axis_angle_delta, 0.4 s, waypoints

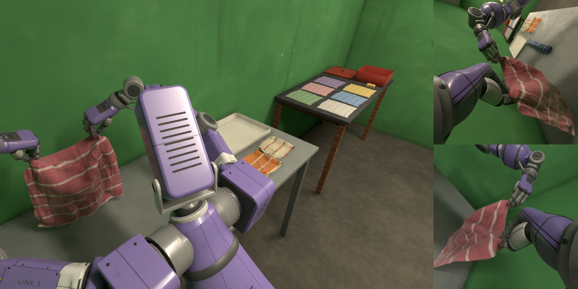R 592 -16 1202, 46 13 -88, 4 98 17, 0, tips 15 39 125, 22 49 125, 8 49 126, -12 47 122. L 594 186 1201, 45 -15 -88, 0 99 -17, 0, tips 14 -39 125, 22 -50 126, 5 -43 124, -13 -47 122. Base. Camera -235 310 1702, 52 -65 -56, -76 -65 5

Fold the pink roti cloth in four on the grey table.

right position: 0.2 -0.2 1.5; rotation: 0.13 -0.47 0.87 2.3; gripper: 0.1; thumb: 0.4 3.4 -1.7; index: -0.2 -1.7 -0.9; middle: -0.3 -1.1 -0.6; ring: 0.0 0.1 0.0
left position: 0.1 -0.2 1.5; rotation: -0.32 -0.85 0.41 1.2; thumb: 0.5 -3.3 -1.7; index: -0.4 2.1 -1.0; middle: 0.0 0.6 -0.3; ring: 0.0 0.0 0.0
